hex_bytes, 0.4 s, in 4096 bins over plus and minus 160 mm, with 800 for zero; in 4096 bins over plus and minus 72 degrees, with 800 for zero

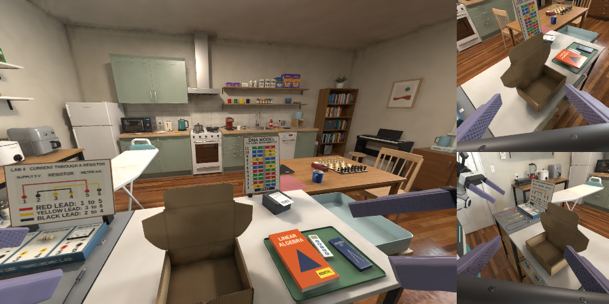R 196 157 163, -86 41 32, 42 19 89, 128. L -251 178 141, 40 60 69, 88 -4 -48, 128. Base. Head -9 17. Camera 565, 0 29 96, 100 0 0

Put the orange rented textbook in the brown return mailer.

8037F98068008008000007F77FE7F48008008000008008007DA800800
